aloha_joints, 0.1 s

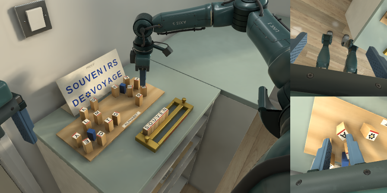R joints 109 66 -120 86 -81 78 -3, 470 -434 78, -1 1 -100, -34 94 2, 28. L joints 118 25 -97 85 115 -97 60, 471 94 284, 0 0 -100, 0 -100 0, 110. Torso joints 358. Base. Camera 226 162 558, 27 -70 -66, -92 -39 3
[2.055, 0.436, -1.691, 1.483, 1.999, -1.697, 1.048, 1.00, 1.897, 1.152, -2.103, 1.506, -1.406, 1.360, -0.044, 0.26, 0.358, 0.000, 0.000, 0.000]

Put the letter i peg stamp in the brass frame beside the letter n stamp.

[2.055, 0.437, -1.690, 1.485, 2.000, -1.697, 1.049, 1.00, 1.856, 1.079, -2.089, 1.337, -1.369, 1.356, 0.083, 0.26, 0.358, 0.000, 0.000, 0.000]
